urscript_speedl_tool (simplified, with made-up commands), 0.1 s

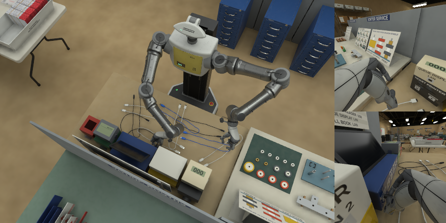R -173 1803 575, -28 81 -51, -88 0 47, 0, tips 18 40 122, 19 60 123, 7 49 67, -11 46 60. L 285 1614 515, -44 85 -29, -55 -1 83, 15, tips 16 -29 122, 18 -73 124, 7 -47 80, -11 -44 71. Base. Camera 1838, -5 90 43, 100 5 0

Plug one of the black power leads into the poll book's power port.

right: speedl(in_tool([-0.036, -0.008, -0.024, 0.00, 0.00, 0.00]), a=5)
right: rq_move(255)
right: set_thumb([-0.015, -0.151, 0.075])
right: set_index([-0.035, 0.154, 0.105])
right: set_middle([0.000, 0.000, 0.000])
right: set_ring([0.000, 0.000, 0.000])
left: speedl(in_tool([0.002, -0.001, 0.003, 0.00, 0.00, 0.00]), a=5)
left: rq_move(218)
left: set_thumb([0.000, 0.000, 0.000])
left: set_index([0.000, 0.000, 0.000])
left: set_middle([0.000, 0.000, 0.000])
left: set_ring([0.000, 0.000, 0.000])
set_base([0.000, 0.000, 0.00])
